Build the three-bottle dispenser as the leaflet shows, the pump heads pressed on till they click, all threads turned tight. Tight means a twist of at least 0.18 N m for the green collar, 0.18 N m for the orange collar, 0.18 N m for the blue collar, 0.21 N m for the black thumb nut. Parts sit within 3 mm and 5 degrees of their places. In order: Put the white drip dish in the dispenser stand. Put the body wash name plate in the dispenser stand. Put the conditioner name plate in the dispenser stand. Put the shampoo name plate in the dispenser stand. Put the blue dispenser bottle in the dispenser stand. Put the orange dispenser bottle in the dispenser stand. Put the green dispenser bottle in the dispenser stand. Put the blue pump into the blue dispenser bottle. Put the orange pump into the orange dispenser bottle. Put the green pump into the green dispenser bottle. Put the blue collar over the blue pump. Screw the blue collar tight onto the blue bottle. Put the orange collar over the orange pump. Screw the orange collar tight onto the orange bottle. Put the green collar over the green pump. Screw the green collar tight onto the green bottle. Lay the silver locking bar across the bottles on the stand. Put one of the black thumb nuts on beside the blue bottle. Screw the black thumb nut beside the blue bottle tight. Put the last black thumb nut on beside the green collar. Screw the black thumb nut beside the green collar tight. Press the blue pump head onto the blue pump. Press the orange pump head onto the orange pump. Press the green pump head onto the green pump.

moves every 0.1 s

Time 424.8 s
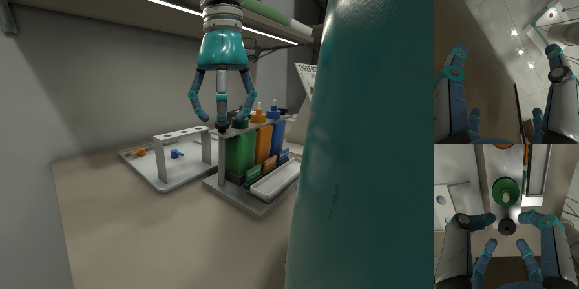C522 R502515328500600500499500400046t500470622i530500623m500530623r470500623e570455354 L392486174500600500549500587126t500573623i573500623m500427623r427500623e422452111 E440520

R477483518509500509500
R470493527511499511500
R468504532511499512500
R469510535511499512500
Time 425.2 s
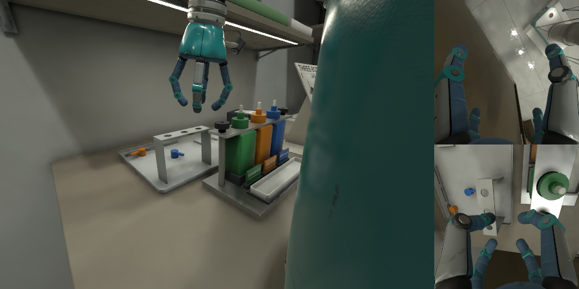C522 R490512338484598514499514401047t500470622i530500623m500530623r470500623e567458356 L392486174500600500549500587126t500573623i573500623m500427623r427500623e422452111 E440520

R470513536510498511500
R471515536509497510500
R472518536508497508500e489511505
R475523533505496505500e488515506
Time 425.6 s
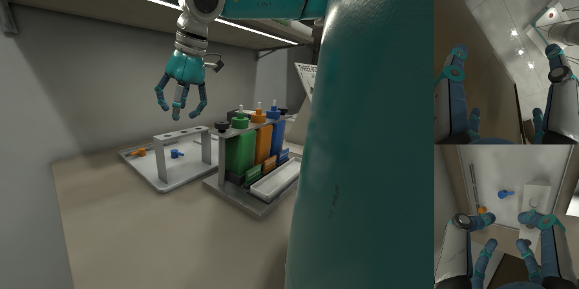C522 R476519354469592525499526403047t500470622i530500623m500530623r470500623e563463358 L392486174500600500549500587126t500573623i573500623m500427623r427500623e422452111 E440520

R477528531502495501500e484521507
R483533526495492492500e476522507
R489534520489490483500
R495526511487489479500
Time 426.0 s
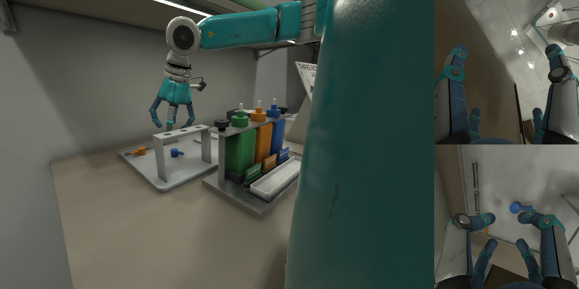C522 R468532365477596516513519403047t500470622i530500623m500530623r470500623e552471361 L392486174500600500549500587126t500573623i573500623m500427623r427500623e422451111 E440520

R500518503487490480500
R503513500490493486500
R503511499494496491500
R501506499498498496500
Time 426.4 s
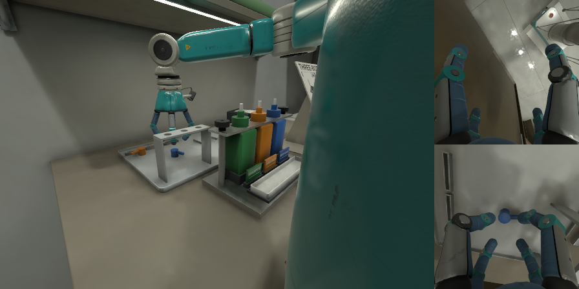C522 R468540366499600500526501403047t500470622i530500623m500530623r470500623e541477362 L392486174500600500549500587126t500573623i573500623m500427623r427500623e422451111 E440520

hold
R501499500
hold
hold
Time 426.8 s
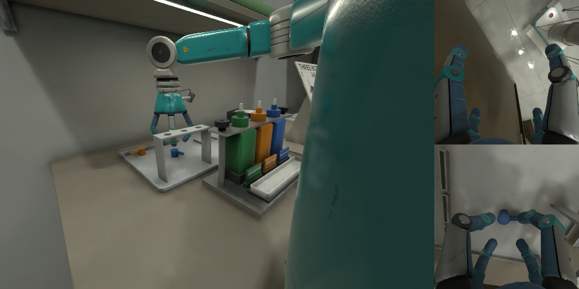C522 R468541365500600500527500404047t500470622i530500623m500530623r470500623e541477362 L392486174500600500549500587126t500573623i573500623m500427623r427500623e422451111 E440520

hold
R499506502t500503500i495500500m500496500r504500500
R499514505500501500500
R499517504t500503500r504500500
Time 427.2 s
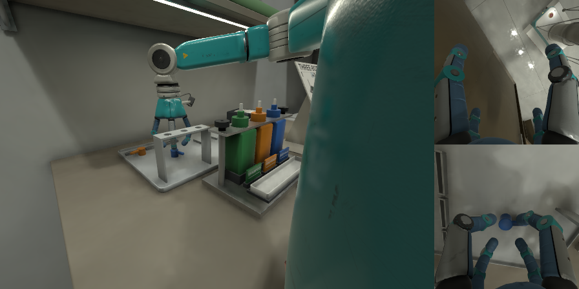C522 R468545367500600500526500403041t500472622i526500623m500527623r473500623e540479362 L392486174500600500549500587126t500573623i573500623m500427623r427500623e422452111 E440520

R500514501t500503500i495500500m500496500r504500500
R501510500t500503500i495500500m500496500r504500500
R501507500t500503500i495500500r504500500
R500503500t500503501i495500500m500496500r504500500
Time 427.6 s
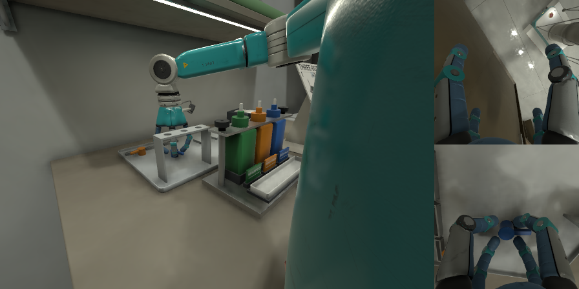C522 R468550367500600500526500403034t500476622i521500623m500523623r477500623e539481362 L392486174500600500549500587126t500573623i573500623m500427623r427500623e422451111 E440520

Rt500503501i495500500m500496500r504500500
Rt500504500i495500500r504500500
Rt500505500i495500500m500496500r504500500
Rt500505500i495500500m500496500r504500500
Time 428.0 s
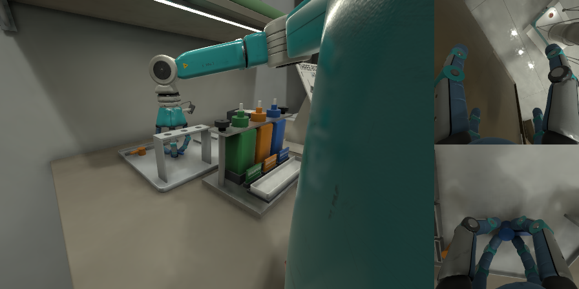C522 R468550367500600500526500403025t500481623i516500623m500519623r481500623e539482362 L392486174500600500549500587126t500573623i573500623m500427623r427500623e422451111 E440520

Rt500504500i495500500m500496500r504500500
Rt500505500i499500500m500496500r499500500
Rt500505500m500501500r499500500
Rt500501500i497500499m500499500r502500499
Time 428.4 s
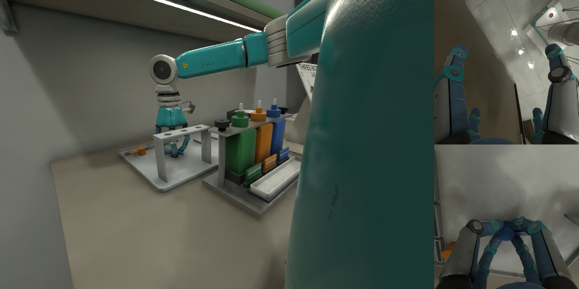C522 R468549367500600500526500403020t500485624i516500624m500518623r481500623e539482361 L392486174500600500549500587126t500573623i573500623m500427623r427500623e422451111 E440520

Rt500505497i489500495m500491496r510500496
Rt500509494i482500490m500482491r518500492
Rt500513492i478500487m500479488r521500489
Rt500512493i479500488m500480489
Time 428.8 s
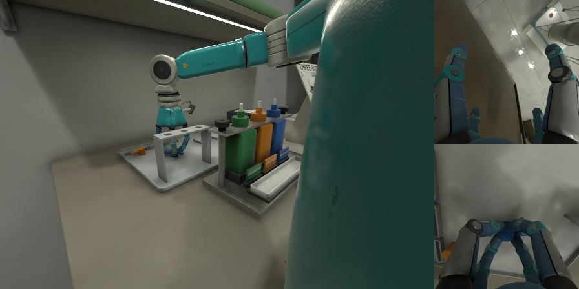C522 R468550367500600500526500403017t500486622i513500623m500516622r483500623e539482361 L392486174500600500549500587126t500573623i573500623m500427623r427500623e422451111 E440520

hold
hold
R503491501499501501500
R507482504498501503500
R516476511497502506500
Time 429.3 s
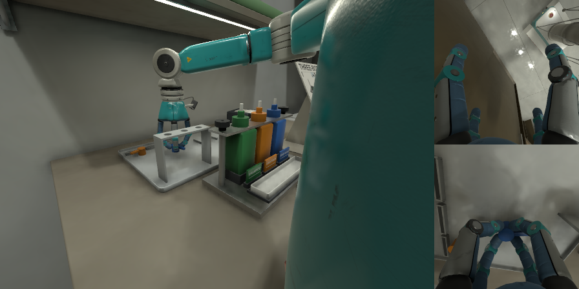C522 R469545368497600498525499403017t500486622i513500623m500516622r483500623e542480362 L392486174500600500549500587126t500573623i573500623m500427623r427500623e422452111 E440520

R527476517496504508500
R536477520496505509500
R541478517497505509500
R545480506499505508500
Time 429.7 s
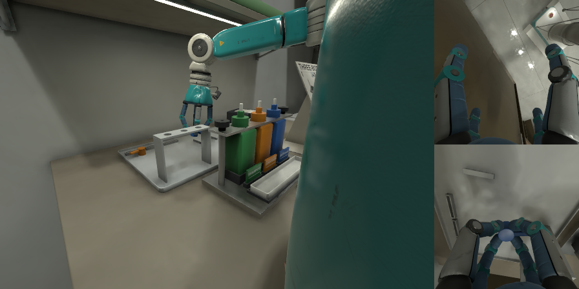C522 R485536376484598494518497402017t500486622i513500623m500516622r483500623e559471360 L392486174500600500549500587126t500573623i573500623m500427623r427500623e422452111 E440520

R546481495501505507500
R544479487502505505500
R541476483502504502500
R538472483501504499500
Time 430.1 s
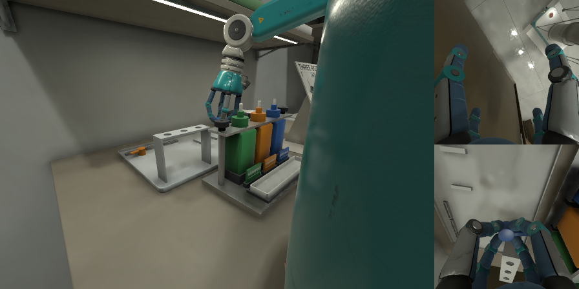C522 R503527371478598498511500401017t500486622i513500623m500516622r483500623e578453350 L392486174500600500549500587126t500573623i573500623m500427623r427500623e421452111 E440520

R536468484501504496500
R534466485500503494500t500511494i480501489m501481489r520501489
R534465485499503494500
R534466486499503493500
